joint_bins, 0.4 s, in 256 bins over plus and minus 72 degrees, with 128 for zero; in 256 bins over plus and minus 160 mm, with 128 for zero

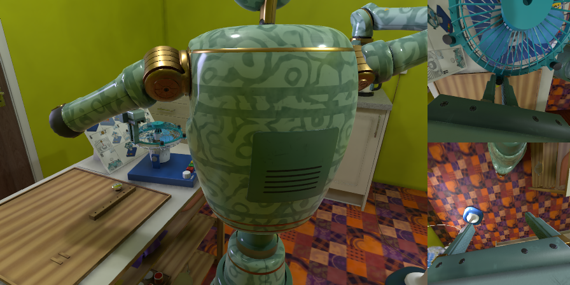R joints 50 117 -26 137 -96 111 -151, 235 -399 402, 0 0 -100, 57 82 1, 110. L joints 34 61 -29 111 112 -126 -154, 404 373 185, 0 -1 -100, -79 -61 0, 14. Torso joints 398. Base. Camera -606 246 573, 91 -17 -38, -18 -98 0

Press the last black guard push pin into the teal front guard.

128 128 128 128 128 128 128 255 127 128 129 128 127 129 127 0 128 128 128 128
